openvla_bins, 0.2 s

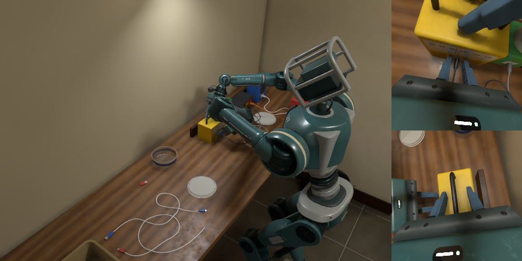R 82 -69 1764, -35 94 5, -83 -33 45, 46. L 136 13 1776, -52 39 76, 60 -47 65, 26. Base. Camera 1087, 0 -81 -58

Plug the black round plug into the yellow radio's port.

128 126 127 128 128 128 106 129 127 127 128 128 128 61 128 128 128
